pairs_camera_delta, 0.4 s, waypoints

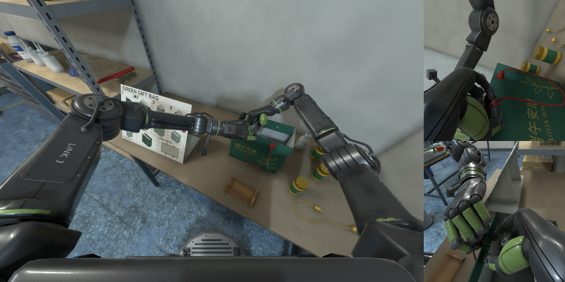R 163 -30 599, -28 93 21, -89 -34 29, 14, tips 14 26 124, 15 68 126, 6 44 74, -10 40 66, -21 40 60. L 156 -11 595, 68 17 71, -71 -4 70, 3, tips 19 -34 107, 19 -58 108, 7 -45 62, -10 -43 56, -22 -42 51. Base. Head 0 50. Camera 1412, 0 -64 -77

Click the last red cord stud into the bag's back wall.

R: position x=-2 y=+4 z=-2 rotation rx=-0.2 ry=-0.1 rz=-0.2 grip=+1 thumb thumb_x=+1 thumb_y=+0 thumb_z=+0 index index_x=+0 index_y=+0 index_z=-1 middle middle_x=+0 middle_y=+0 middle_z=+0 little little_x=+0 little_y=+0 little_z=+0 | L: position x=+2 y=-4 z=+3 rotation rx=+0.1 ry=-0.1 rz=-0.1 grip=-3 thumb thumb_x=+0 thumb_y=-8 thumb_z=-4 index index_x=+1 index_y=+9 index_z=-5 middle middle_x=+0 middle_y=+0 middle_z=+0 ring ring_x=+0 ring_y=+0 ring_z=+0 little little_x=+0 little_y=+0 little_z=+0 | base forward=+0 left=+0 turn_left=+0.0 | head pan=+0.1 tilt=+0.0
